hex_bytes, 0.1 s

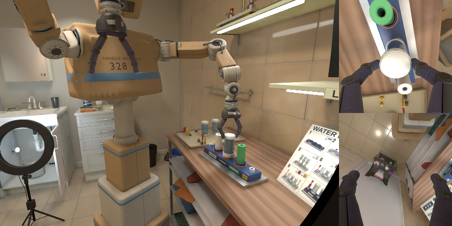R -165 -15 575, 0 100 0, 70 0 71, 126, tips 0 -74 146, 0 74 147. L 297 320 876, 0 100 1, -99 0 -16, 50, tips 0 34 145, 0 -33 146. Base. Camera 1286, 0 22 98, 100 2 0

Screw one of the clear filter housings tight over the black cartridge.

8008008008008008000008008008008008008008008008007FF7FF80F9118008178018007E8801800800800
